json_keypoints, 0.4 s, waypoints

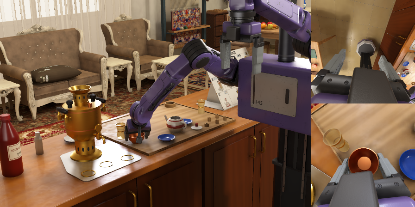R 371 -527 967, -33 -58 -74, -87 49 0, 78. L 560 170 1409, 0 0 -100, 0 -100 0, 94. Base. Camera 1547 905 1684, -64 -71 -29, -73 68 -3
{"right": {"points": [410.3, -457.1, 1055.8, 413.5, -551.2, 966.7, 328.1, -503.0, 966.7]}, "left": {"points": [560.3, 169.7, 1529.2, 560.4, 112.8, 1409.1, 560.5, 226.8, 1409.2]}, "base": [0.0, 0.0, 0.000]}

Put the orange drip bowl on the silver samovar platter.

{"right": {"points": [410.2, -456.9, 1060.0, 411.0, -549.5, 970.8, 330.7, -504.3, 970.8]}, "left": {"points": [560.2, 169.7, 1529.2, 560.3, 112.8, 1409.2, 560.4, 226.8, 1409.3]}, "base": [0.1, 0.0, 0.000]}
